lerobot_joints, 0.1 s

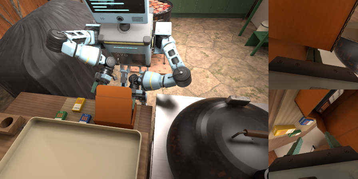R joints 148 18 -123 136 -133 99 -20, 485 -134 994, 86 -25 -45, 42 84 35, 78. L joints 112 26 -113 124 -12 -104 113, 549 101 959, 100 7 -5, -8 99 -7, 2. Torso joints 387. Base. Camera 942 213 1642, -61 -14 -78, -16 99 -5
{"right_j1.pos": 147.7, "right_j2.pos": 18.2, "right_j3.pos": -122.8, "right_j4.pos": 136.4, "right_j5.pos": -133.3, "right_j6.pos": 99.1, "right_j7.pos": -20.1, "right_grip.pos": 71, "left_j1.pos": 112.0, "left_j2.pos": 26.4, "left_j3.pos": -112.8, "left_j4.pos": 124.2, "left_j5.pos": -12.0, "left_j6.pos": -104.4, "left_j7.pos": 113.0, "left_grip.pos": 2, "t1.pos": 386.8, "forward.pos": 0.0, "left.pos": 0.0, "turn_left.pos": 0.0}

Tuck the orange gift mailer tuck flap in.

{"right_j1.pos": 151.2, "right_j2.pos": 29.7, "right_j3.pos": -117.2, "right_j4.pos": 137.2, "right_j5.pos": -126.2, "right_j6.pos": 93.2, "right_j7.pos": -22.9, "right_grip.pos": 71, "left_j1.pos": 111.8, "left_j2.pos": 26.7, "left_j3.pos": -112.6, "left_j4.pos": 124.1, "left_j5.pos": -11.9, "left_j6.pos": -104.1, "left_j7.pos": 113.4, "left_grip.pos": 0, "t1.pos": 387.3, "forward.pos": 0.1, "left.pos": -0.1, "turn_left.pos": 0.0}
